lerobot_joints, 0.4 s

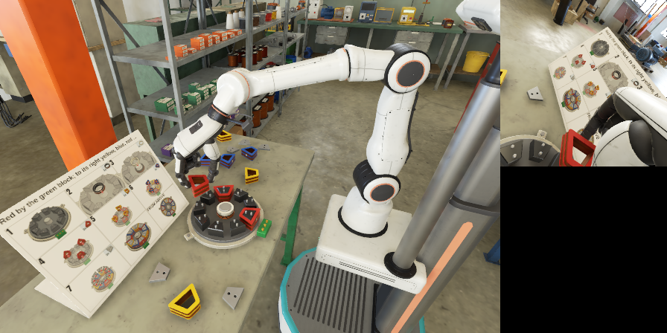R joints -22 -1 104 7 51 -49, 551 271 163, 1 -1 -100, 69 72 0, 28, tips 21 32 177, 21 98 178, 9 64 89, -14 60 80, -31 59 73. Torso joints 352. Base. Camera 166 790 660, 32 -75 -58, -92 -39 0
{"j1.pos": -21.5, "j2.pos": -1.0, "j3.pos": 103.9, "j4.pos": 6.7, "j5.pos": 51.4, "j6.pos": -48.9, "grip.pos": 21, "thumb_x.pos": 21.3, "thumb_y.pos": 31.7, "thumb_z.pos": 176.6, "index_x.pos": 20.9, "index_y.pos": 98.5, "index_z.pos": 178.0, "middle_x.pos": 9.4, "middle_y.pos": 63.6, "middle_z.pos": 89.1, "ring_x.pos": -14.4, "ring_y.pos": 60.0, "ring_z.pos": 79.9, "little_x.pos": -30.9, "little_y.pos": 59.1, "little_z.pos": 72.6, "t1.pos": 352.5, "forward.pos": 0.0, "left.pos": 0.0, "turn_left.pos": 0.0}

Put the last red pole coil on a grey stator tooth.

{"j1.pos": -23.7, "j2.pos": 2.9, "j3.pos": 107.4, "j4.pos": 18.4, "j5.pos": 49.3, "j6.pos": -66.9, "grip.pos": 9, "thumb_x.pos": 22.4, "thumb_y.pos": 57.7, "thumb_z.pos": 170.6, "index_x.pos": 24.6, "index_y.pos": 73.5, "index_z.pos": 170.9, "middle_x.pos": 9.4, "middle_y.pos": 63.2, "middle_z.pos": 89.7, "ring_x.pos": -14.7, "ring_y.pos": 60.5, "ring_z.pos": 79.4, "little_x.pos": -30.1, "little_y.pos": 58.8, "little_z.pos": 73.3, "t1.pos": 352.6, "forward.pos": 0.0, "left.pos": 0.0, "turn_left.pos": 0.0}
